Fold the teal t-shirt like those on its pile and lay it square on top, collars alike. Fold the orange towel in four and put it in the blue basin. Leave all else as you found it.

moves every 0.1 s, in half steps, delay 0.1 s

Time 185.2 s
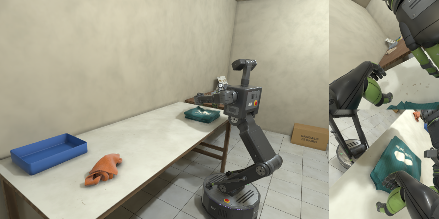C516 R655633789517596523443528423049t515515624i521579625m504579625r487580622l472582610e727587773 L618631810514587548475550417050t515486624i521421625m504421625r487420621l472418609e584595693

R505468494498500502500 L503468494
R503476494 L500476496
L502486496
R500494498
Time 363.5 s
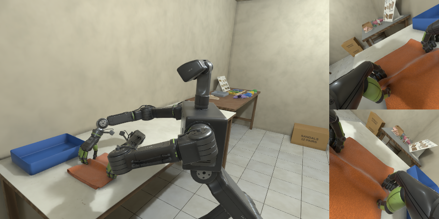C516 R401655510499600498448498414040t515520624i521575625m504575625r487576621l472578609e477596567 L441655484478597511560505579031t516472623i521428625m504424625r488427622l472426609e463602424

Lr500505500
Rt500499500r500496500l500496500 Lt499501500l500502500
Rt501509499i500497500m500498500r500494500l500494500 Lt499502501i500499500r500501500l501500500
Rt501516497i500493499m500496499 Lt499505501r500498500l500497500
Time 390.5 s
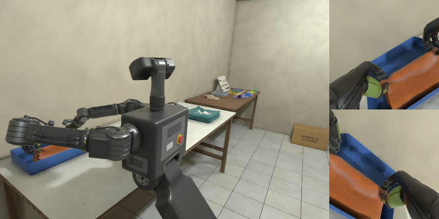C516 R360639540494600504416492554006t512539623i522558625m504561626r487555622l472557609e457583551 L333639500508597522577508437006t517458622i521437626m504437624r487443622l473441609e384570410

R487514513509500513500 L485514512509500513500
R485514512509500513500m500492497 L485512510509498513500
R487510511507500513500 L487510511509498511500
R491508509507500511500 L489508509509500509500
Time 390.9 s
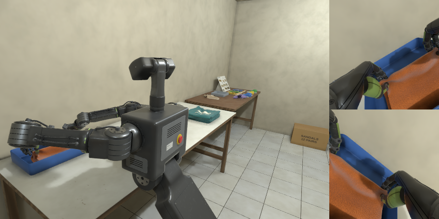C516 R356642542484598510418481553006t512539623i522558625m504561626r487555622l472556609e456586550 L329642503500596529576519438006t517458622i521437626m504437625r487443622l473441609e384573412

R493508509505500507500e493504491 L493506507505500507500
R495504506504502504500r501499500 L497504506503500506500
R500498504502502504500 Le500514500
L502498500
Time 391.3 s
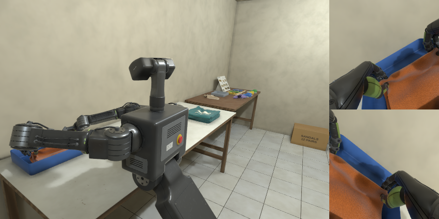C516 R353644544479597514419475553006t512539623i522559625m504561626r487555622l472556609e456588549 L326644505495594533575525439006t517458622i521437626m504437625r487443622l473441609e384576413

hold
hold
hold
hold
R500500502502500502500 L502498500502500502500
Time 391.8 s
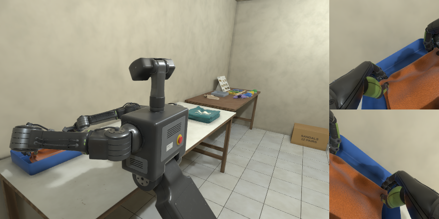C516 R353644544478597514419474553006t512539623i522559625m504561626r488555622l472556609e456588549 L326644505494594533575526439006t517458622i521437626m504437625r487443622l473441609e384577413

R498500504 L500500502
R495502506504500504500 L495502506504500504500
R493504509503500506500 L493504509505500507500
R489506511505500509500 L489504509505500507500
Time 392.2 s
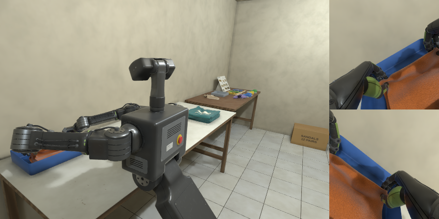C516 R352645545476596516420471552006t512539623i522559625m504561626r488555622l472556609e456589548 L324645506492593535574529439005t517458622i521437626m504437625r487443622l473441609e384579413

R487506511505500509500 L487504509505500507500
R487506511505500509500 L487504511507500509500
R489506513505500509500 L489506511507500509500
R487506513507500511500 L489506511507500509500
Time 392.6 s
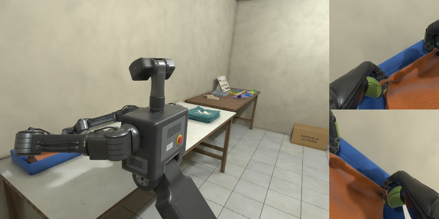C516 R348647548470594519422465551005t513540623i522559625m504561626r488555622l472556609e455591546 L321647509488591539572535441005t517457622i521437626m504437625r487443622l473441609e384583415

R487504513507500511500 L487506511507498511500
R487504511507500511500 L487504511507498511500
R487504511507500511500 L487504511507500509500
R487504513507500511500 L487502513509500509500
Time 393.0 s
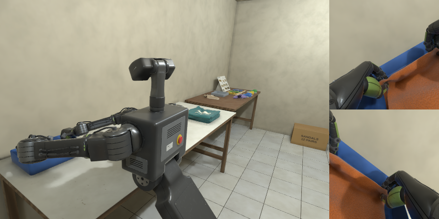C516 R344648550464590524425457549005t513540623i522559625m504561627r488555622l472556609e454594544 L317648511481588544570543443005t517457621i521437626m504437625r487443622l473441609e385591417

R489502513507500509500 L487502511509500509500
R489502511505500509500 L489504509507500509500
R491500509505500509500 L491500509505500509500
R495500508503500506500 L493500505503500506500
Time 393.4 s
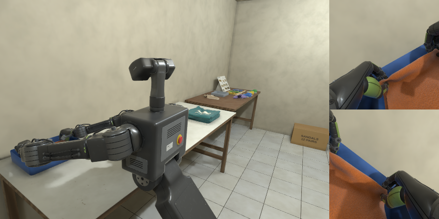C516 R340649553458586527428450547005t513540623i522559626m504561627r488555622l472556609e452597540 L313649514476584549567551446005t517457621i521437626m504437625r487443622l473441609e387596421

R497498506502500504500 L498498504504500504500
R500498504 L500496502
hold
hold
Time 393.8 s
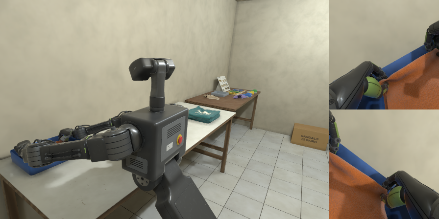C516 R339650554456585528429447546005t513540623i522559626m504561627r488555622l472556609e451598537 L312649515474583550566553446005t517457621i521437626m504437625r487443622l473441609e387598424

hold
hold
L506498499
L508496499
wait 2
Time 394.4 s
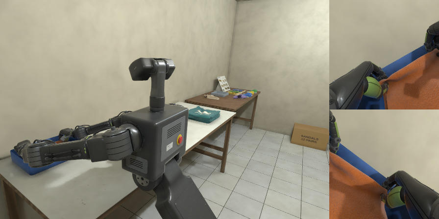C516 R339650554456585528429447546005t513540623i522559626m504561627r488555622l472556609e451598537 L312649515474583550566553447005t517457621i521437626m504437625r487443622l473441609e387598423

hold
R504492500502500502500 L504492498500500502500
R504486500502500504500 L504486500502500502500
R502480502504500504500 L504482500504500504500
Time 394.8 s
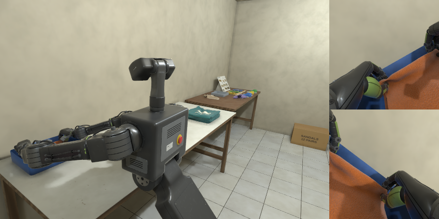C516 R339649554455585529429447546005t513540623i522559626m504561627r488555622l472556609e451598538 L312648515474582550565554447005t517457621i521437626m504437625r487443622l473441609e387598423

R502476502504500504500 L504476500504500504500
R502470502503500506500 L502470500503500506500
R502466504505500509500 L502464502505500507500
R500464504505500509500 L502466502505500507500
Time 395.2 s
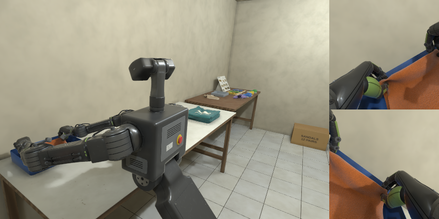C516 R338643555451581532432442544005t513540623i522559626m504561627r488555622l472556609e452596540 L311643515471579553563558448005t517457621i521437626m504437625r487443622l473441609e387600420

R498466504505500509500 L500466502507500509500
R498466504505500509500 L500466502507500509500
R500468504505500507500 L500468504505500507500
R500466504505500507500 L497466506505500507500
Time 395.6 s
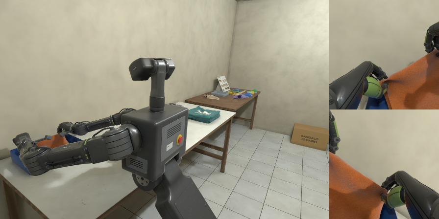C516 R337637555447578534435437542005t513540623i522559626m504561627r488555622l472556609e452595541 L310636516467576556560563451005t517457621i521437626m504437625r487443622l473441609e388602419

R497466506505500509500 L497466506507500507500
R495466506505500509500t504514495 L498466504507500509500
R495468506505500509500 L498466504505500509500
R498468504505500509500 L498468504505500507500
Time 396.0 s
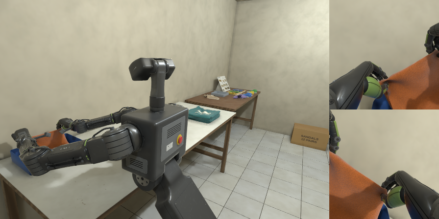C516 R335630557443573537438432540005t513541623i522559626m504561627r488555622l472556609e452593542 L308630517463571559557568454005t517457621i521437626m504437625r487443622l473441609e388602419

R497468506505500509500e495488493 L497468506507500507500
R497470506503500508500 L497470506505500507500
R498474504503500506500 L498474504503500506500
R500480504504500504500 L500480502503500506500
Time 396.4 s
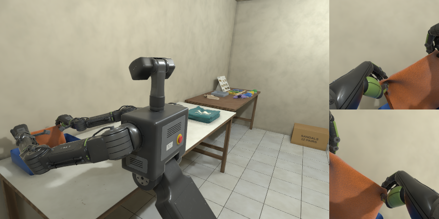C516 R333624558439569539442427538005t513541623i522559626m504561627r488555622l472556609e452591542 L307623518459567562553573457005t517457621i521437626m504437625r487443622l473441609e388602420

R500484504504500504500 L502484502
hold
R504496500
hold
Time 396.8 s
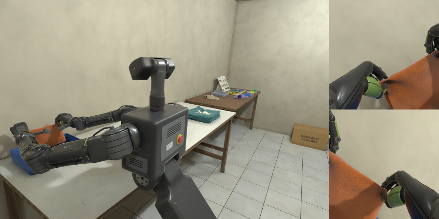C516 R333621558438567540444426536005t513541623i522560626m504562627r488555622l472556609e451590541 L306621519458565563552574457005t517457621i521437626m504437625r487443622l473441609e388602421

hold
hold
hold
hold
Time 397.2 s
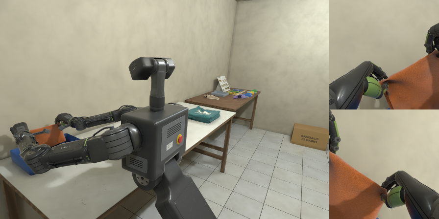C516 R333621558438567540444426536005t513541623i522560626m504562627r488555622l472556609e451590541 L306621519458565563552574457005t517457621i521437626m504437625r487443622l473441609e388602421

hold
hold
hold
hold
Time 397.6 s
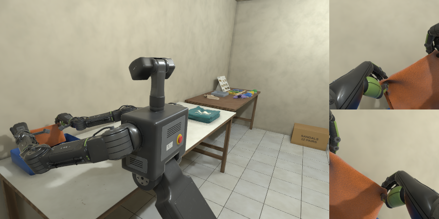C516 R333621558438567540444426536005t513541623i522560626m504562627r488555622l472556609e451590541 L306621519458565563552574457005t517457621i521437626m504437625r487443622l473441609e388602421

hold
hold
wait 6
R504500500 L504500500
R502506502 L502506502502500502500
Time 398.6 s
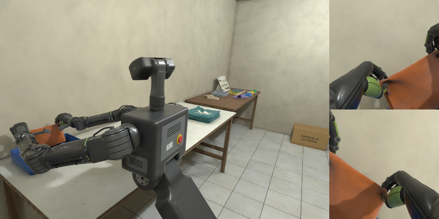C516 R333621558438567540444426536005t513541623i522560626m504562627r488555622l472556609e451590541 L306621519458565563552574457005t517457621i521437626m504437625r487443622l473441609e388602421

R502512502500500502500 L502510502
R502514502 L502514502
R502514502502500502500 L502516502
R504514500 L504516500502500502500
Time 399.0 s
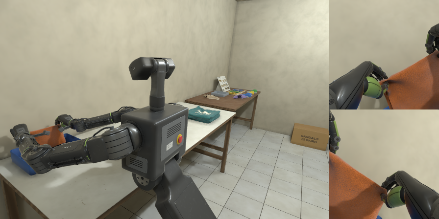C516 R332624559437567540444425536005t513541623i522560626m504562627r488555622l472556609e451592540 L305624519458565563551575458005t517457621i521437626m504437625r487443622l473441609e389603423

R508514497 L508512497
R513510493e506518503 L513508493
R519508492 L519508490
R521508488 L524508486
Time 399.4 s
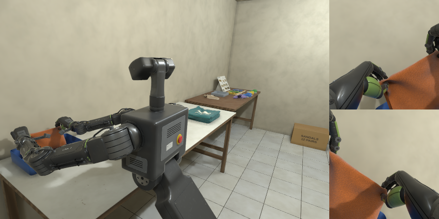C516 R333628558437566541445425536005t513541622i522560626m504562627r488555622l472556609e451595539 L306627519457564564551575459005t517457621i521437626m504437625r487443622l473441609e390606423

R521506488 L524506486
R521508488 L521506488
R521508490498500500500 L521506490498500498500
R519508490 L521508490
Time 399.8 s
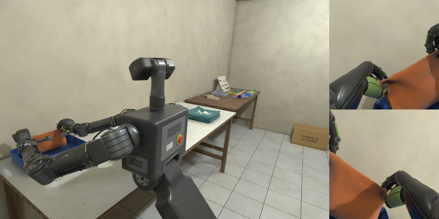C516 R337630555437566541445425536005t513541622i522560626m504562627r488555622l472556609e454597543 L310629516457564564551575459005t517457621i521437626m504437625r487443622l473441609e392612418

R519506490498500498500 L519506488
R519508490 L519508488498500498500
R519508490498500498500 L519508490
R519508490498500498500 L519506490498500498500
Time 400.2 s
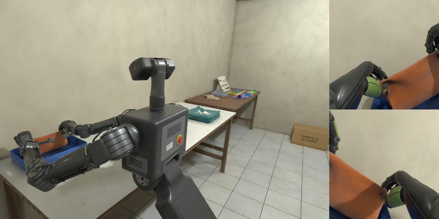C516 R340632553438567540444426537005t513541623i522560626m504562627r488555622l472556609e456598546 L314632513458566563552574458005t517457621i521437626m504437625r487443622l473441609e394616414

R517506492498502498500 L519508492
R513506491498500498500 L515504492
R511504493 L511504493498500498500
R508502497 L508500497
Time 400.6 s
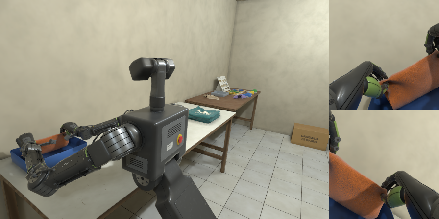C516 R344634551439569539442428538005t513541623i522560626m504561627r488555622l472556609e458599548 L317634511459567562554573457005t517457621i521437626m504437625r487443622l473441609e396620410

L506500499
R504498500
hold
L504496500
